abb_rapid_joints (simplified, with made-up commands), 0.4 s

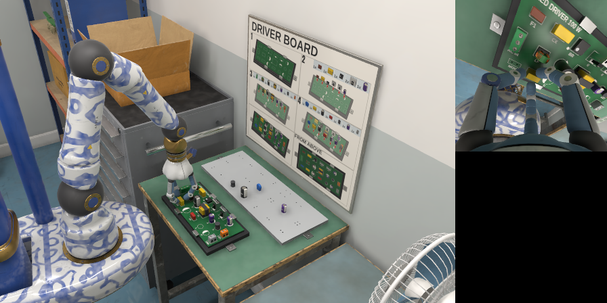R joints -27 10 -6 137 2 33 99, 341 108 38, -1 0 -100, 17 -98 0, 21, tips 0 -18 146, 16 9 147, -16 9 147. Torso joints 469. Base. Camera 92 -901 879, 32 77 -55, 92 -38 -1
MoveAbsJ [-27.0,10.5,-6.5,136.8,2.3,33.2,98.7], v10, fine, tool0;
g_MoveTo 20.9;
Set_thumb [0.0,-18.4,146.3];
Set_index [16.2,8.9,146.6];
Set_middle [-16.2,9.2,146.9];
Set_torso [468.7];
Set_base [0.0,0.0,0.0];

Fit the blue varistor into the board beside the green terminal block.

MoveAbsJ [-24.0,13.4,-7.7,124.5,2.8,42.6,94.4], v200, fine, tool0;
g_MoveTo 21.4;
Set_thumb [0.0,-18.2,146.3];
Set_index [16.4,9.7,146.6];
Set_middle [-16.4,9.5,146.9];
Set_base [0.0,0.1,0.0];
